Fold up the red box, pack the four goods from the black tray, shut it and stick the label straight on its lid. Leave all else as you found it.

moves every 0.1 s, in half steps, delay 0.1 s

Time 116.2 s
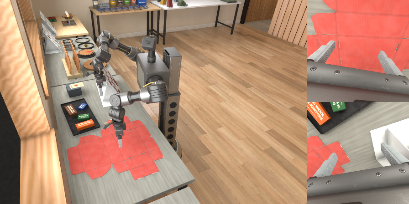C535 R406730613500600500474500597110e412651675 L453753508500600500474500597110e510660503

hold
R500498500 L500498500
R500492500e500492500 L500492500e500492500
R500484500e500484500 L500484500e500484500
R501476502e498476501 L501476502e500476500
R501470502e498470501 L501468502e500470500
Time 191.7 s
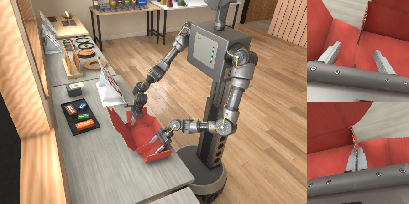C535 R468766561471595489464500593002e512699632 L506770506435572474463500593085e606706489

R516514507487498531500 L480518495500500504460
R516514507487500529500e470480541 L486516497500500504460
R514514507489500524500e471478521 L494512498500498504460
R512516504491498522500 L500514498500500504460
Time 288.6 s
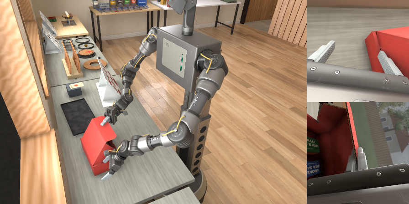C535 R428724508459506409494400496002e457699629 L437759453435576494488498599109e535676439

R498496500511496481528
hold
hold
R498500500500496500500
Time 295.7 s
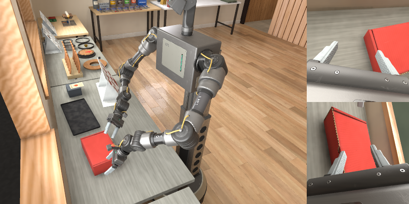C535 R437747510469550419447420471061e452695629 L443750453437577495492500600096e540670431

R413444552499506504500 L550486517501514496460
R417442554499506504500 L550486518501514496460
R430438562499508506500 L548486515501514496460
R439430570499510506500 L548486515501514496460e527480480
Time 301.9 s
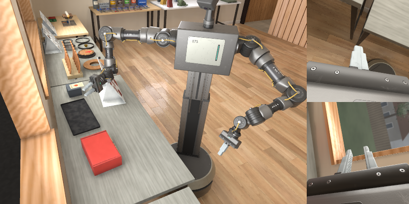C535 R404685532453511412488401494029e427624620 L605742473453582466441499581000e696662508

B461496585
B462496584
B462496582
B462497581
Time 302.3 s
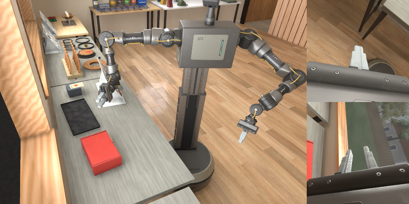C535 R432685504477511403490401491029e431624595 L641742499464582455422499563000e719662557

B463497579
B465497578
B465497578
B466497575
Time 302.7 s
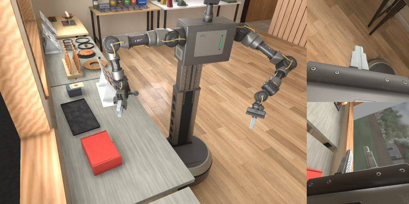C535 R463685485502511401492401489029e441624573 L667742532476582448409499542000e729662607

B468497571
B469497568
B470497564
L498500498 B472497559
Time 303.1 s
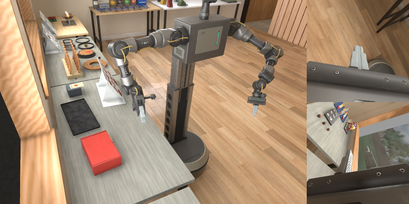C535 R496685475524511404495401487029e454624555 L684742566488582444402499520000e728662653

R498500500 B474498554
L499500498 B476498549
R498502499 B479498545
R498502499 B481498541
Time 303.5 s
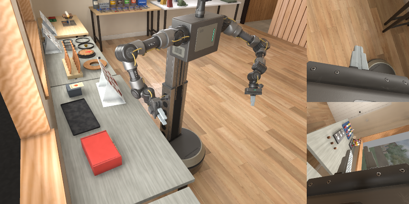C535 R520685472539511409497401487029e467623544 L691742592497582442400499504000e719662689

B483498535
B485498530
R498500499 B488499525
L499500497 B490499520
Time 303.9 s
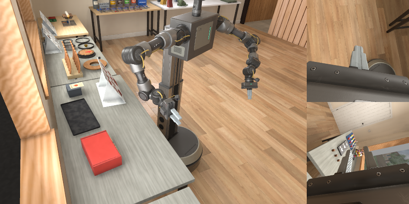C535 R540685473552511415499401486029e477624538 L693742616505582443401499490000e709662712

B493499516
R498500499 B495499511
L501500498 B498499506
B497499500
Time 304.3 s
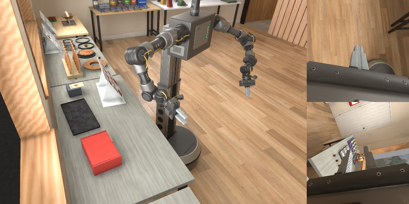C535 R547685474555511418500401486029e480623536 L693742624508582443401499485000e704662721

B492499492
B484499481
R495498504 B476500468
R490496506 L494496504501500498500 B469500454
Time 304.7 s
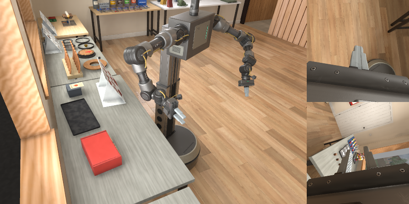C535 R543685476555512417500401486029e476623539 L690743624507582443401499486000e702662722

R488498506500502500500 L493496501 B462502442
B455503433
R495500502 L496498499 B449504428
B444504425
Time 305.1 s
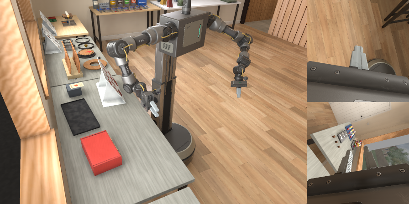C535 R504685492542512410498401486029e447623563 L670742618500582443400500500000e695662713

B439506419
L499496504 B436506417
B433507416
R500498504 B432507417
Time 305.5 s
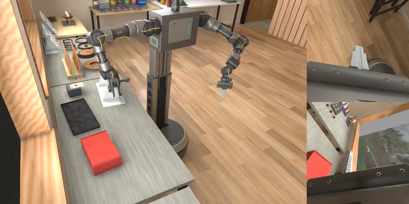C535 R453685522524512404495401487029e406623609 L641742614489582444402500519000e681662700

B431507416
B431507418
B432507420
L503500504 B434507425
